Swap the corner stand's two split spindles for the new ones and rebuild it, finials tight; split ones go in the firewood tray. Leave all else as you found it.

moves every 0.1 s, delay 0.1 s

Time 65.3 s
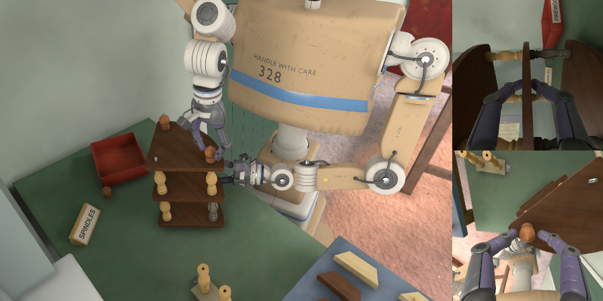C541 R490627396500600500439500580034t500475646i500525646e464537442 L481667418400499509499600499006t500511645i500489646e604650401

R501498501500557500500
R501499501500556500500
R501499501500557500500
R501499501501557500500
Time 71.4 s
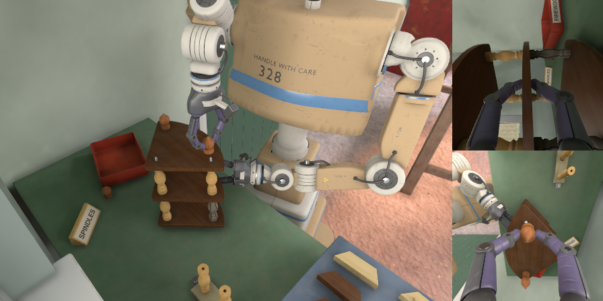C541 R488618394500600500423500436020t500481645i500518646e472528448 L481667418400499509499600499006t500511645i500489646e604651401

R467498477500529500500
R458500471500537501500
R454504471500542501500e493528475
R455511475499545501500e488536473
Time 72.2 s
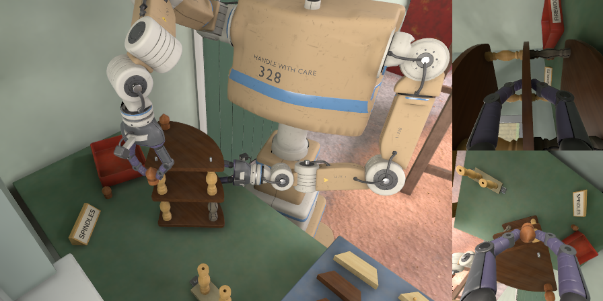C541 R455633378501600500412500548020t500481645i500518646e460553434 L481667418400500509500600500006t500511645i500489646e604651401

R475552511500543501500
R476553511500542501500
R476553511500543501500
R476551511499542501500
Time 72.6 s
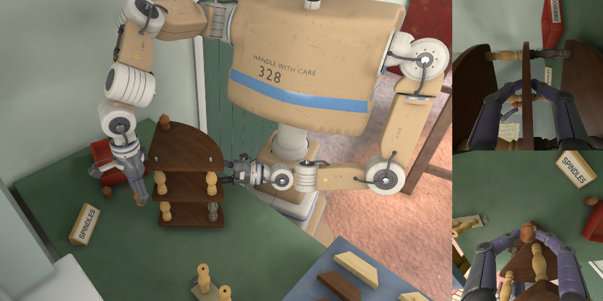C541 R444656382501600501459499591020t500481645i500518646e450569434 L481667418400500509500600499006t500511645i500489646e604651401

R476551511499542501500
R478550511500541501500
R482547509500533501500
R488540506499522501500
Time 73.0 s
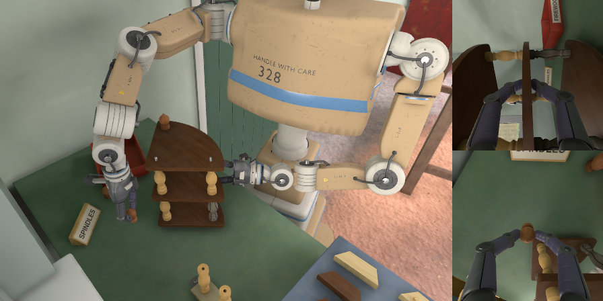C541 R434678386501600501514499599020t500481645i500518646e446586435 L481667418400500509500600499006t500511645i500489646e604651401

R494533504499512501500
R500526502
R502518501
R502510501
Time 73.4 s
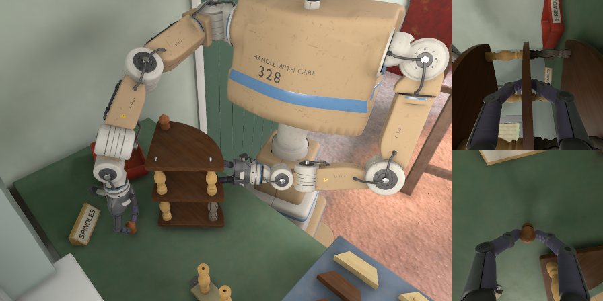C541 R432692387500600500525500597020t500481645i500518646e449596433 L481667418400500509500600499006t500511645i500489646e604651401

hold
hold
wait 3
Rt500512496i500483494
Rt500500499i500499500
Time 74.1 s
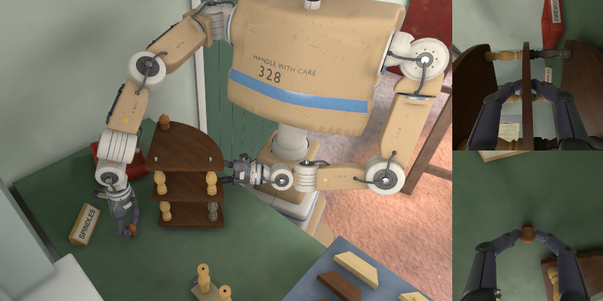C541 R432692387500600500525500597020t500481645i500518646e450597433 L481667418400500509499600499006t500511645i500489646e604651401

Rt500498500i500502500
Rt500496500i500504500
Rt500494500i500506499
Rt500493500i500507500
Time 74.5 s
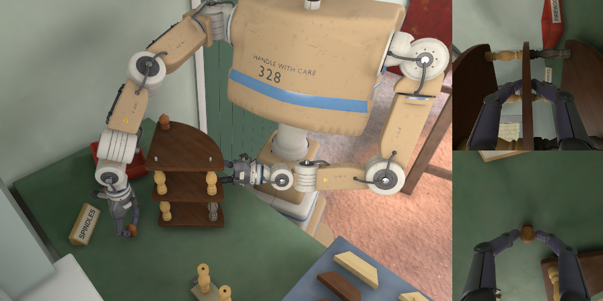C541 R432692387500600500525500597027t500478645i500522646e450597433 L481667418400500509499600499006t500511645i500489646e604651401

Rt500496500i500504500
hold
Rt500500501
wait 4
R502498502
hold
R502498502
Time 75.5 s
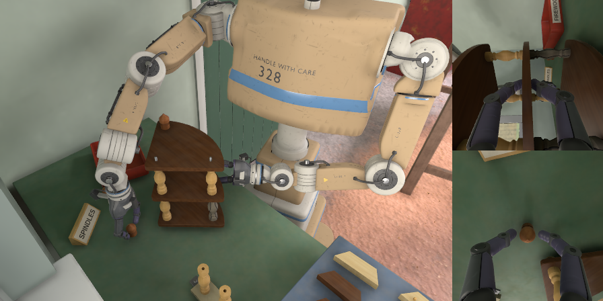C541 R432692387500600500525500597037t500473646i500526646e450597433 L481667418400500509499600499006t500511645i500489646e604651401

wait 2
R502486502
R501473502500501500500
R501462504500507500500
R500455508501515500500
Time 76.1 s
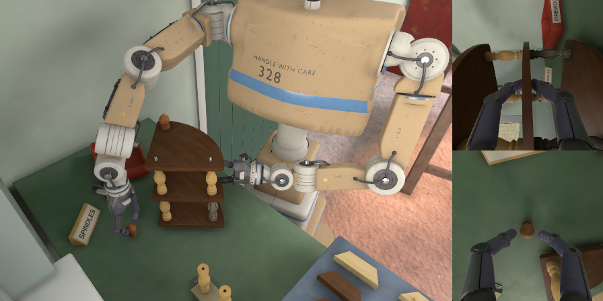C541 R432685387500600500527500596037t500473646i500526646e445589436 L481667418400499509499600499006t500511645i500489646e604651401

R499447512501527499500
R498441515500538499500e483461518
R497441517500542500500e489456517
R497440517501543500500e496454515
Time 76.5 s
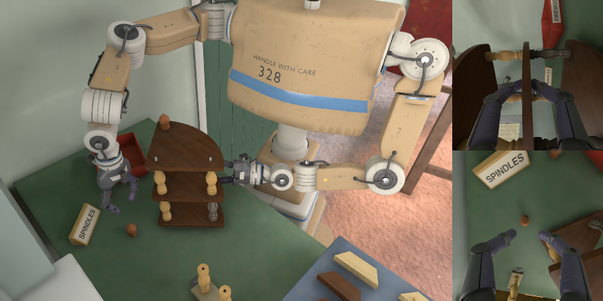C541 R430659392499600499571501571037t500473646i500526646e437573444 L481667418400499509499600499006t500511645i500489646e604650401

R498440517501543499500e501455515
R498438517501545499500e505454516
R502442521501546499500e507457518
R509448524501546499500e507460521
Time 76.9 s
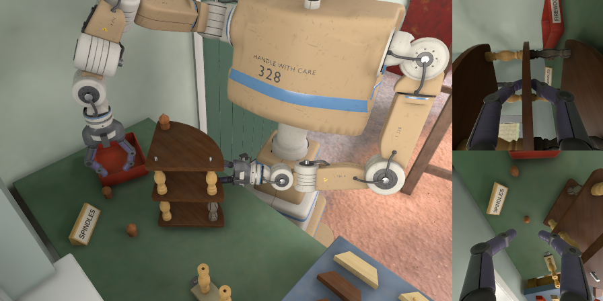C541 R429635400500600499599500513037t500473646i500526646e437553453 L481667418400499509499600499006t500511645i500489646e604651401

R518456528501548499500e506464526
R527465533501548499500e503471530
R536477537501546499500e500479532
R543484540501546499500e498484532
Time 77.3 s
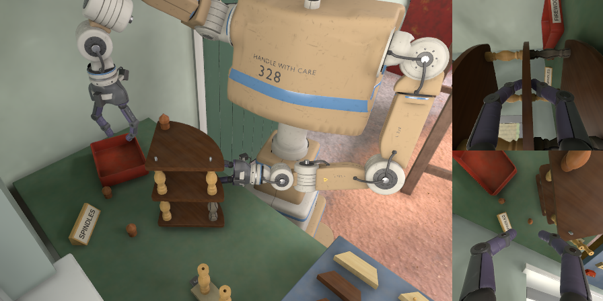C541 R437621411500600499589500455037t500473646i500526646e437540468 L481667418400499509499600499006t500511645i500489646e604651401

R544489540501543499500e499487528
R541492536502538499500e500491523 Lt500478488i500532481
R533494528502530499500
R522496518501520499500
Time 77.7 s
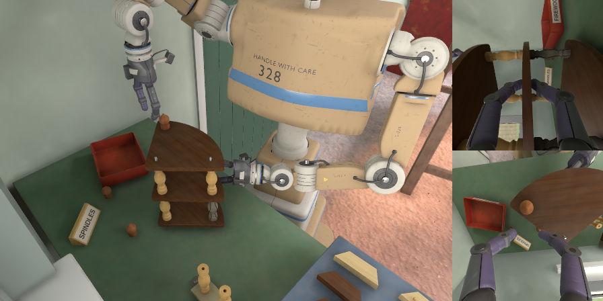C541 R455617428499600499545500411037t500473646i500526646e437536479 L481667418400499509499600499006t500511645i500489646e604651401

R512497509501510499500
hold
hold
R502499501500500499500
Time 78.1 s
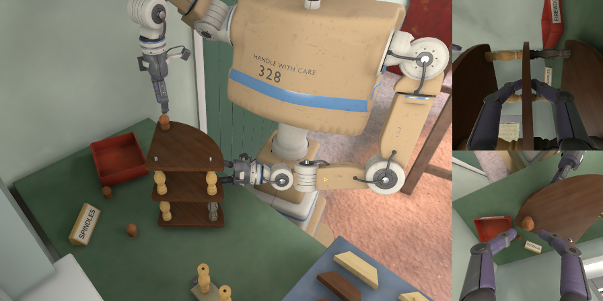C541 R458616430500600500537500407037t500473646i500526646e437536480 L481667418400500509499600499006t500511645i500489646e604651401

hold
hold
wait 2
R502499500
R502499499
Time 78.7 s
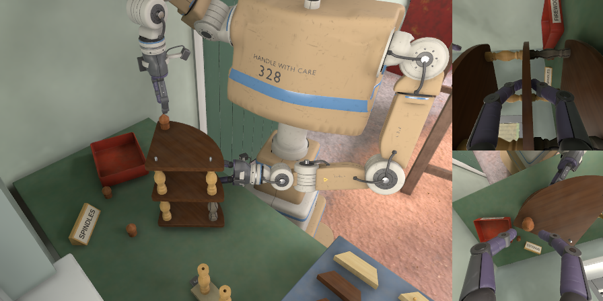C541 R458616430500600500537500407037t500473646i500526646e436536480 L481667418400500509499600499006t500511645i500489646e604651401

hold
hold
hold
R501506501
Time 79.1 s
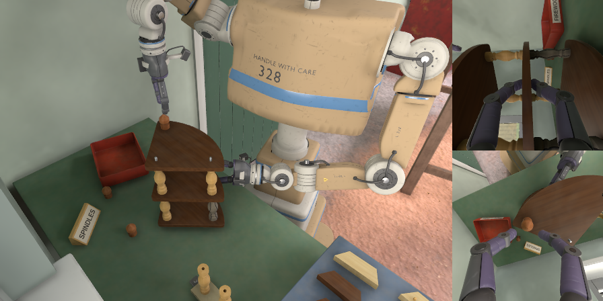C541 R458616430500600500537500407037t500473646i500526646e437536480 L481667418400500509499600499006t500511645i500489646e604651401

R501514501
R501518501
R502518501
R502516501
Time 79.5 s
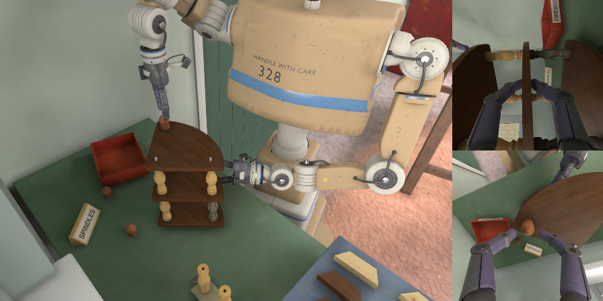C541 R458625430500600500537500407037t500473646i500526646e434540477 L481667418400500509500600499006t500511645i500489646e604651401

R502512501
R502506500
hold
hold
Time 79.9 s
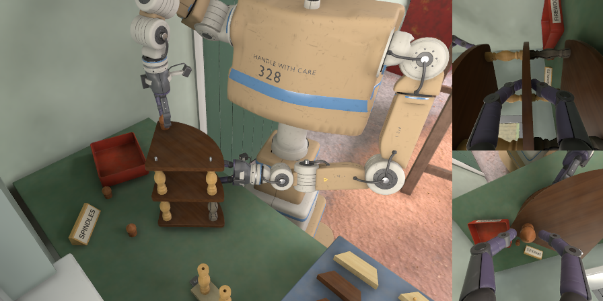C541 R458627430500600500537500407037t500473646i500526646e433542476 L481667418400500509499600499006t500511645i500489646e604651401

hold
R501499501t500506500i500496501
hold
Rt500506499i500496500
Rt500506500i500494500
Rt500505500i500494500
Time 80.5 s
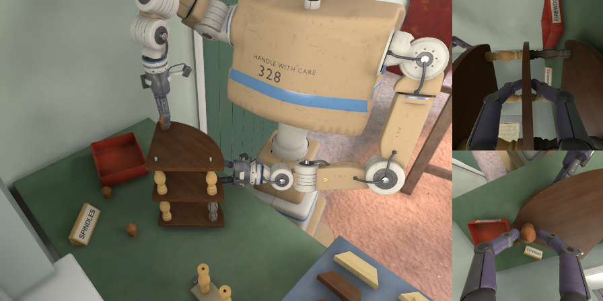C541 R458628430500600500537500407027t500479646i500523647e433542476 L481667418400500509499600499006t500511645i500489646e604651401

Rt500500501
Rt500505498i500493497
Rt500514494i500480491
Rt500523489i500469484
Rt500524489i500467483
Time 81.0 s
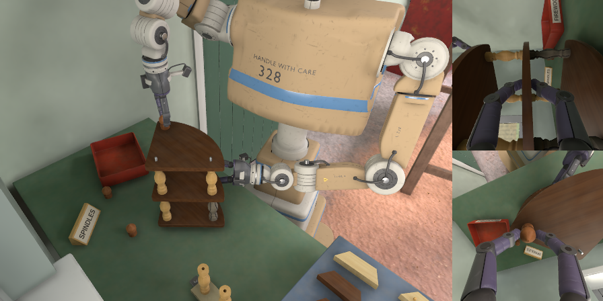C541 R458628430500600500537500407021t500482646i500519646e433542476 L481667418400500509499600499006t500511645i500489646e604651401

R502498500500488501500t500524489i500467483e503496499
R502498500500466501500
R502498500500450500500
R502498500500444500500e501498500
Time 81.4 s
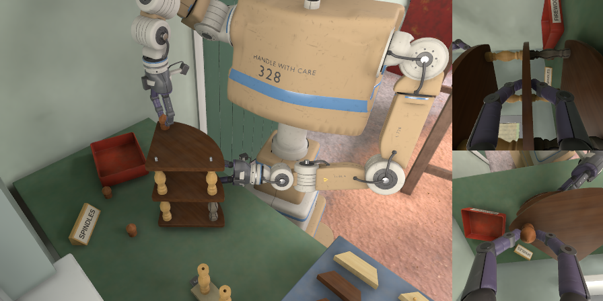C541 R458628430500600500572500430020t500482646i500519646e434541476 L481667418400500509499600499006t500511645i500489646e604651400

R502498500500443500500
R502498500500443500500
R502498500500445500500e501497501
R502498501499444500500
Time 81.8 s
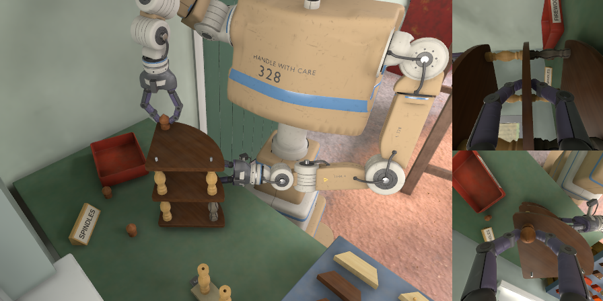C541 R458628430500600500600500507020t500482646i500519646e434540476 L481667418400500509499600499006t500511645i500489646e604651400

R502498501500444500500
R502498501500444500500e502497499
R502498500500444500500
R502498501500444500500
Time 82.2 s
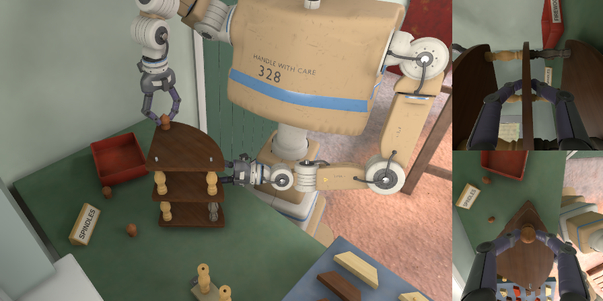C541 R458628430500600500563500578020t500482646i500519646e435539476 L481667418400500509499600499006t500511645i500489646e604650401

R502498501500443500500
R501498501500443500500e497505499
R501498501500444500500
R501498501500443500500
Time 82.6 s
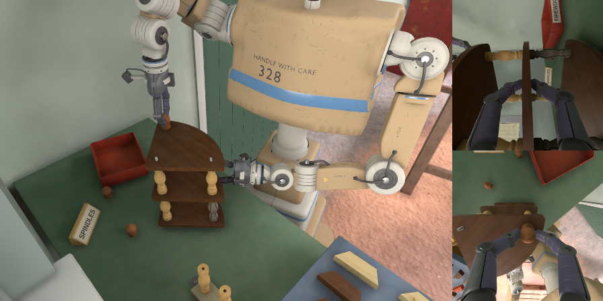C541 R458628430500600500484500599020t500482646i500519646e434540476 L481667418400500509499600500006t500511645i500489646e604651401

R502498501500445500500e501498500
R502498501500444500500
R501498501500443500500e502497500
R501498501500444499500
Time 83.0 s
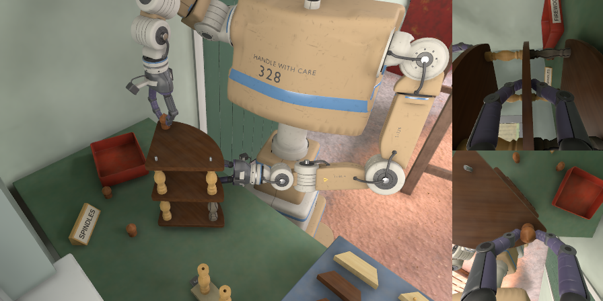C541 R458628430500600500417500555020t500482646i500519646e435540476 L481667418400500509499600499006t500511645i500489646e604651401

R501498501500444499500
R501498501499444500500e502497500
R502498500499444500500
R502498500500444500500e497504497
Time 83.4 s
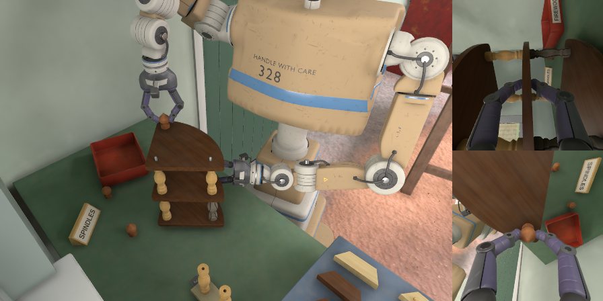C541 R458628430500600500403500476020t500482646i500519646e435539477 L481667418400500509499600499006t500511645i500489646e604650401

R501498500500456500500
R501499500500478500500
hold
hold
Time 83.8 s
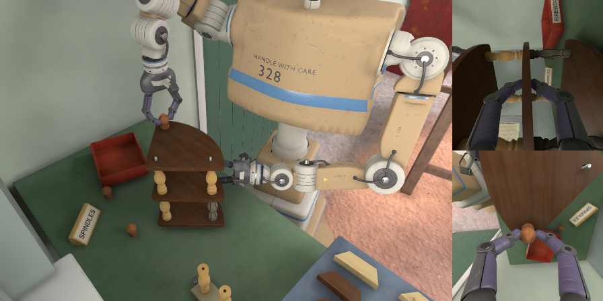C541 R458628430500600500420500440022t500481646i500520646e434540476 L481667418400500509499600499006t500511645i500489646e604650401

Rt500518492i500474489
Rt500506498i500491497
Rt500499500i500501500
Rt500497500i500503500
Rt500495500i500505500
hold
Rt500497500i500502500
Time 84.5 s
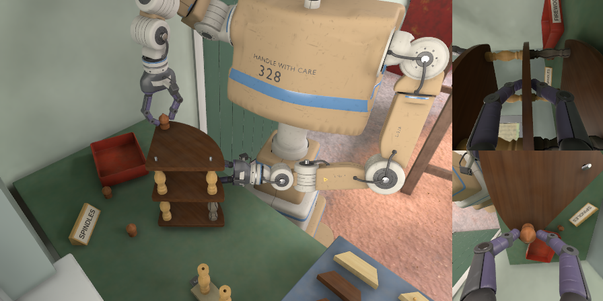C541 R458628430500600500420500440030t500477646i500524646e434540476 L481667418400500509499600499006t500511645i500489646e604650401

Rt500498500i500501500
R502498501500504500500
R502498501500523500500t500499500
R501498501500544500500
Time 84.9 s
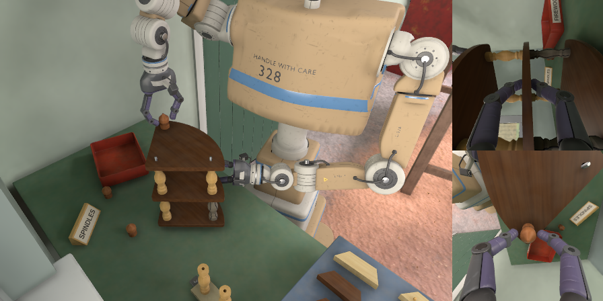C541 R458628430500600500412500452033t500475646i500525646e434540476 L481667418400500509499600499006t500511645i500489646e604650401

R501499500500554500500
R502499500500557501500e500501498
R502499501500558501500
R502498501500557500500
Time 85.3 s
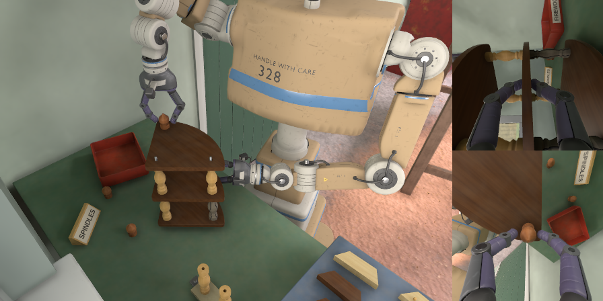C541 R458628430500600500405500531033t500475646i500525646e433541476 L481667418400500509499600500006t500511645i500489646e604651401

R501498501500557500500e499501499
R501498500500557500500
R502498500500556500500
R502499500501556500500
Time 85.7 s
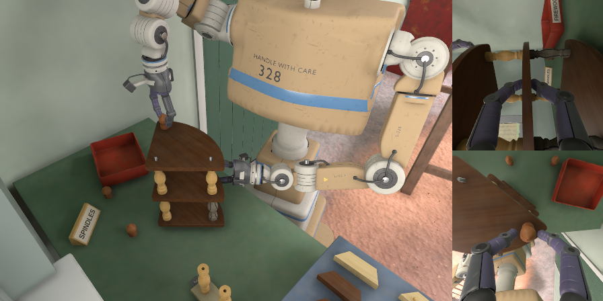C541 R458627430501600500459501591033t500475646i500525646e433542476 L481667418400500509499600499006t500511645i500489646e604650401

R502499501501557500500e501501498
R502499501500557501500
R501498501500556501500
R501498500500557500500e499501498
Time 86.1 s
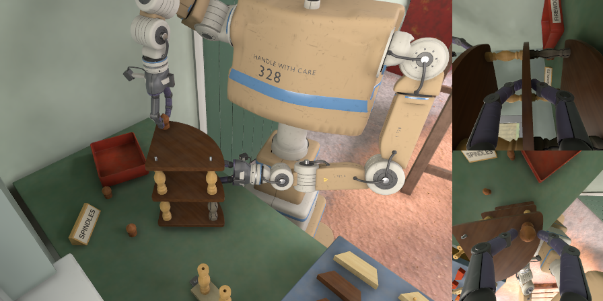C541 R458627430500600500540500592033t500475646i500525646e432543476 L481667418400500509499600499006t500511645i500489646e604651401

R502499500500558500500
R502499501500557500500
R502499501501557500500
R501498501501556500500e501501498
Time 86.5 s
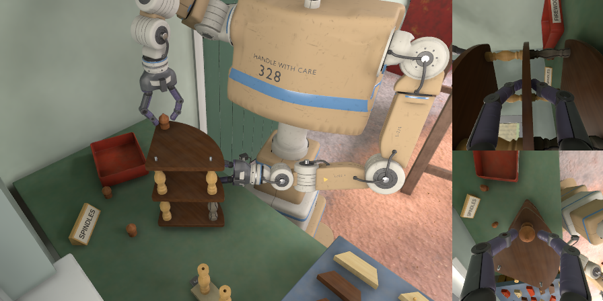C541 R458628430500600500595500531033t500475646i500525646e432544475 L481667418400500509499600499006t500511645i500489646e604650401

R502498500500557500500
R502498500500557500500e504494501
R501499501500556500500
R501499501500558501500e502497500
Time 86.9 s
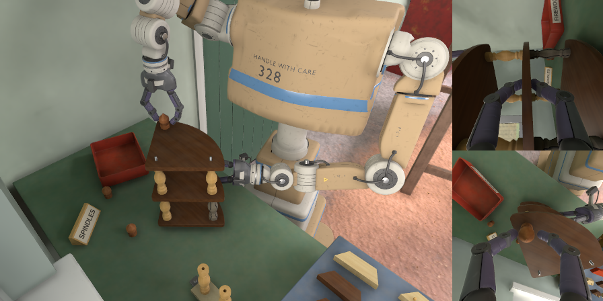C541 R458627430500600500587500450033t500475646i500525646e433543476 L481667418400500509499600499006t500511645i500489646e604650401

R502499501500557500500
R502498500500557500500
R501498500500556500500e499501498
R501499500500552500500
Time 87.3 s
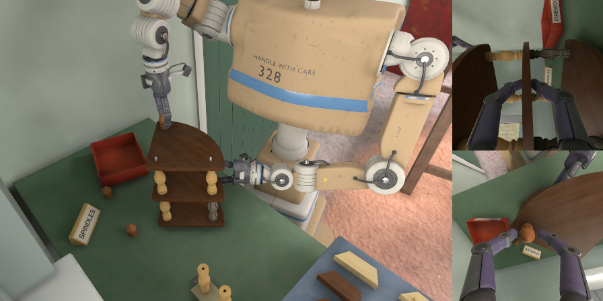C541 R458628430500600500522500402033t500475646i500525646e432543475 L481667418400500509499600499006t500511645i500489646e604651401

R502499501500534500500
R502499501500512500500
hold
hold
